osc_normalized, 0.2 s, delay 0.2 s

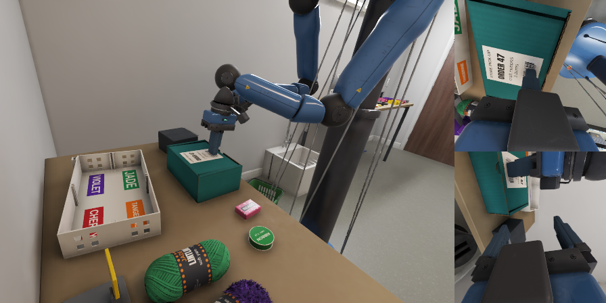R 439 -121 169, 88 29 -37, 32 21 93, 94. L 498 6 95, 14 2 -99, -97 -19 -14, 0. Camera 743 599 386, -41 -81 -41, -91 40 10

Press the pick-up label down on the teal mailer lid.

[0.002, 0.000, 0.000, 0.000, 0.000, 0.000, -1.00, -0.057, 0.131, 0.128, -0.009, -0.045, 0.000, 0.15]
